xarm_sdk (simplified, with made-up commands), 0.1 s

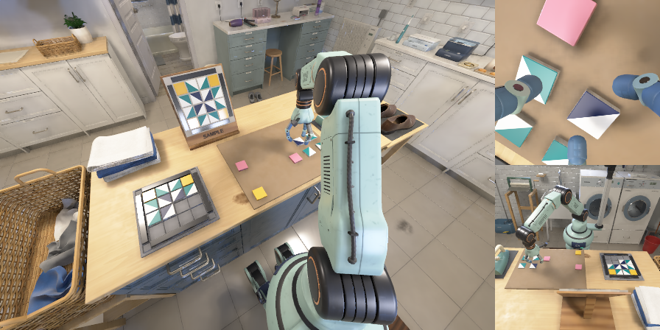R 422 -311 66, -26 2 -97, 97 -4 -26, 66, tips 0 -41 147, 35 20 147, -36 20 146. Base. Camera 41 174 601, 53 -29 -79, -48 -88 0
arm.set_servo_cartesian([422.5, -310.6, 65.8, -165.1, -0.4, 87.7])
arm.set_gripper_position(393)
arm.move_thumb(0.0, -40.9, 146.6)
arm.move_index(35.4, 20.3, 146.5)
arm.move_middle(-35.6, 20.2, 146.4)
base.move(0.0, 0.0, 0.0)

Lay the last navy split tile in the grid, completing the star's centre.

arm.set_servo_cartesian([423.7, -329.6, 55.8, -165.2, 0.1, 87.7])
arm.set_gripper_position(394)
arm.move_thumb(0.0, -40.8, 146.6)
arm.move_index(36.0, 20.4, 145.9)
arm.move_middle(-36.4, 20.0, 146.7)
